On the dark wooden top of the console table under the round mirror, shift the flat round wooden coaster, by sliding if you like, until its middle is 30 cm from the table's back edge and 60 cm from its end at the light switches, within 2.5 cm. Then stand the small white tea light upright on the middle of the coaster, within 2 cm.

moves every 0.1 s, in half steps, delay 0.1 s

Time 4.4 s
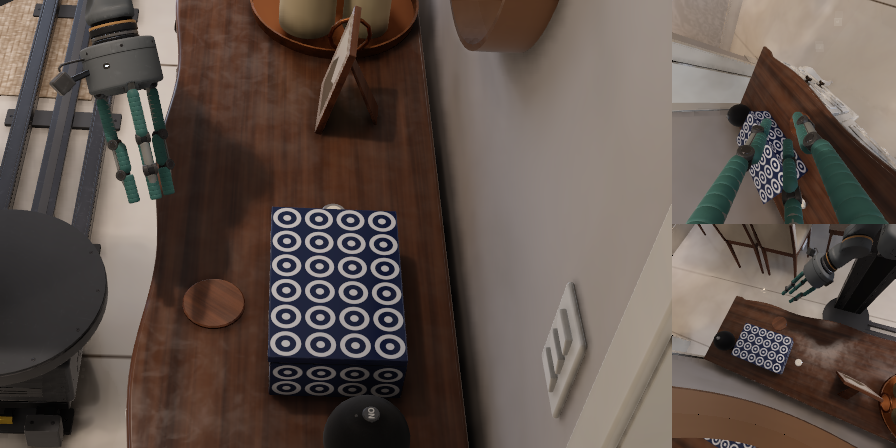C547 R458774513527571435407537502040e430667581

R559570468488498496500
R558570470488498496500
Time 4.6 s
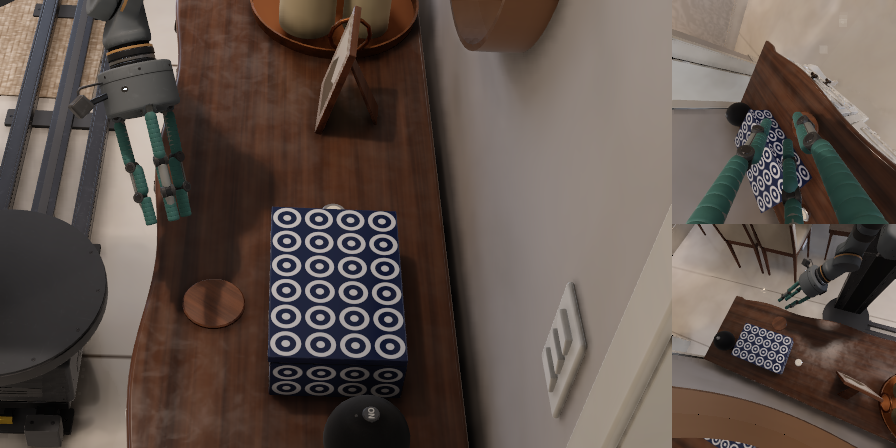C547 R466783508529567432408538499040e438680575

R551576472488498496500
R543580476488498496500
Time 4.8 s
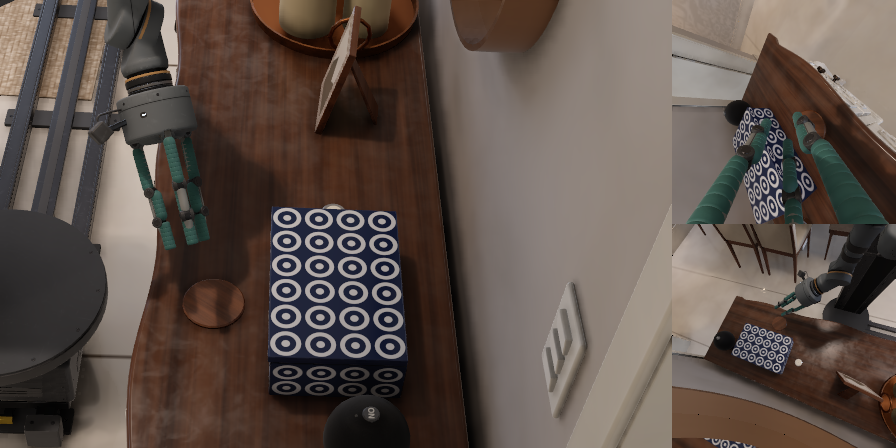C547 R471789506530564429408539497040e441685573

R527570485490500498500
R513556492492500497500
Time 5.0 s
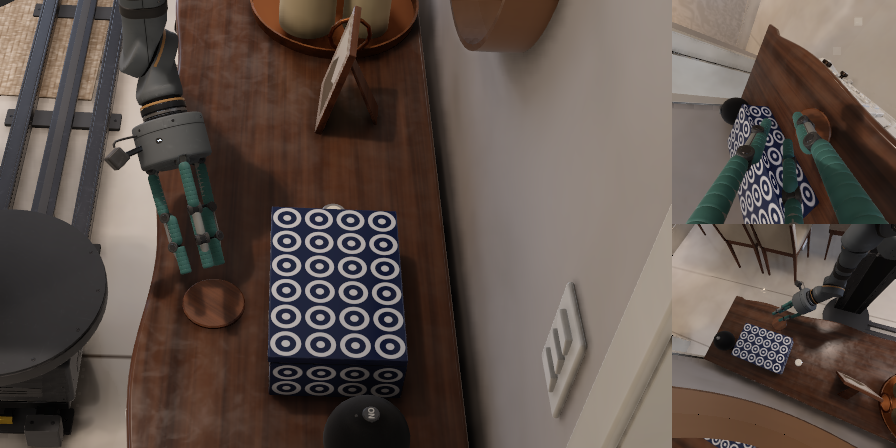C547 R476798503531561427409540495040e445696571

R504538498
R500522500497498498500
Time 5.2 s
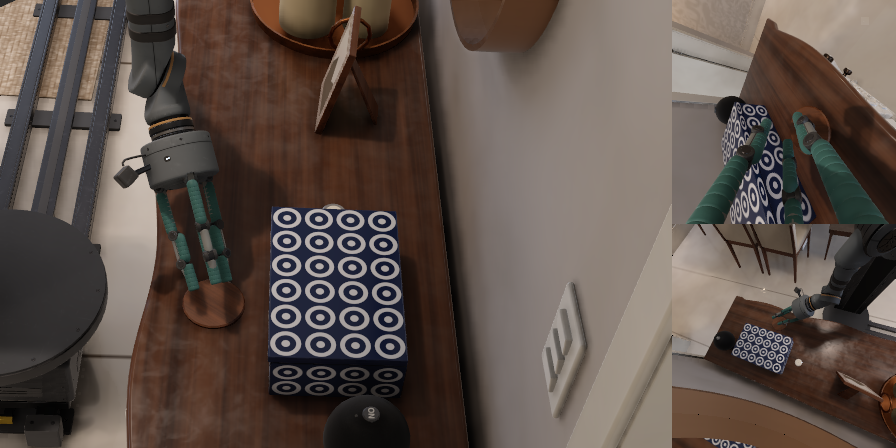C547 R478806502531558425409541493040e447706570

R501510498
R500504500500500500500
